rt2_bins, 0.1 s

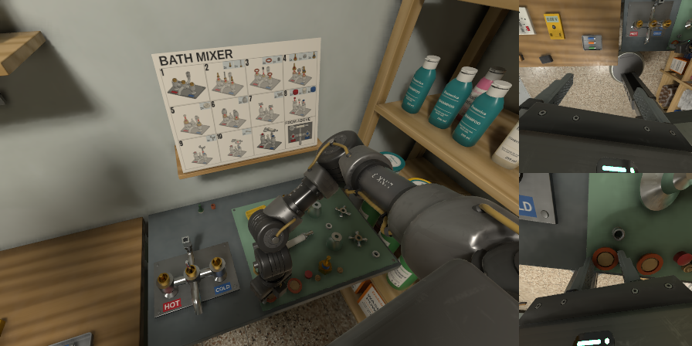R 353 -192 19, 0 0 -100, 21 -98 0, 43. L 400 271 531, 0 0 -100, -39 -92 0, 110. Base. Head -27 43. Camera 124 -38 766, 65 -33 -69, -46 -89 0

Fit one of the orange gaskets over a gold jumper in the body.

0 129 130 133 128 128 128 178 128 128 128 128 128 128 0 128 128 128 128 128
